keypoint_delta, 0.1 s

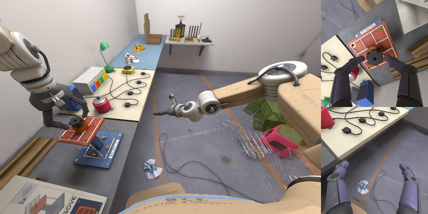R 27 477 445, -45 61 65, 82 0 57, 126, tips 0 -72 146, 0 71 147. L -313 317 238, 0 100 0, -56 0 -83, 48, tips 0 32 146, 0 -32 146. Base. Camera 557, 0 72 69, 100 0 0

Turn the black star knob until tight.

R500500500496500497504500503t500499500i500500500 L500500499531500498468500503t500495500i500504500 B500500500
